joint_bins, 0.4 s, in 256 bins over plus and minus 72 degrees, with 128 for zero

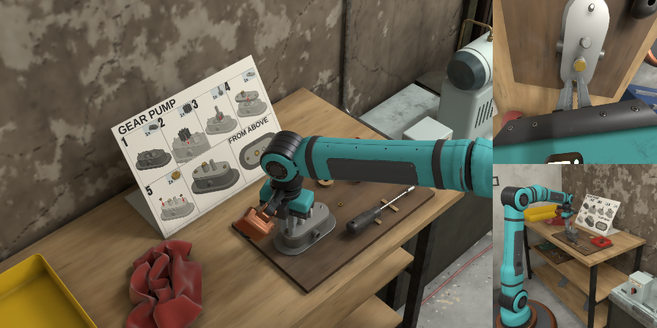R joints -6 7 98 0 75 -90, 721 65 77, 0 0 -100, -100 -9 0, 10. Camera 241 895 1190, 42 -60 -69, -85 -52 -7

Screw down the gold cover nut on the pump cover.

128 128 128 128 128 158 1
